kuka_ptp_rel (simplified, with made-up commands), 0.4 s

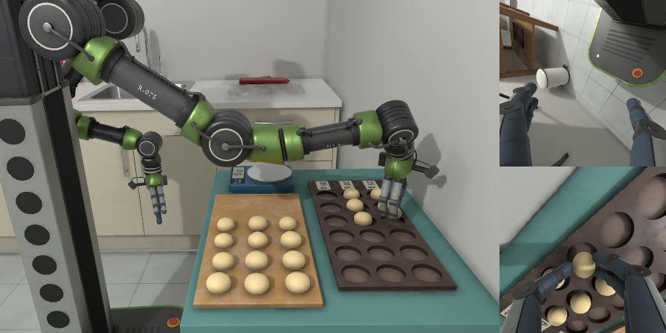R joints 5 47 53 33 -78 124, 767 -224 893, -1 0 -100, -64 -77 1, 26, tips 0 -22 144, 12 22 146, -12 22 146. L joints -5 -52 126 0 -74 -71, 148 129 713, 16 -63 -76, -19 74 -65, 126, tips 0 75 145, 12 -74 147, -12 -74 147. Torso joints 577. Base. Camera 383 -1051 1351, 5 93 -38, 100 -6 -2

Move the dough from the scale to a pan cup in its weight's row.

R: PTP_REL {A1 0.05, A2 0.22, A3 -1.72, A4 0.22, A5 1.23, A6 -0.88}
R: GRIP(11.7)
L: PTP_REL {A1 -0.05, A2 0.01, A3 0.00, A4 0.00, A5 -0.02, A6 0.05}
